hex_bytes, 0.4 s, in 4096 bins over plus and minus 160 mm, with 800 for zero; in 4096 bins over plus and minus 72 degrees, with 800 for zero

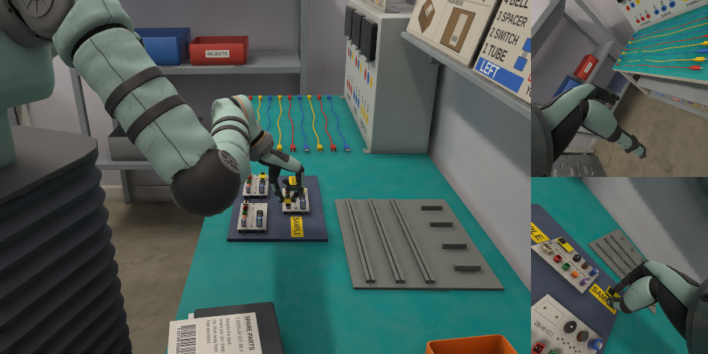R 37 441 854, 3 100 0, 100 -3 -2, 4, tips 13 28 104, 13 52 105, 5 37 61. L -356 256 1280, 0 100 0, -39 0 -92, 81, tips 13 10 103, 18 -89 104, 3 -89 105. Base. Camera 511, -1 42 91, 100 2 0

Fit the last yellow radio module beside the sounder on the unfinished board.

A0B5AE8747FE80E7F6FA3800800800800800800800800800800800800800800800000800800800800800800800800800800800800
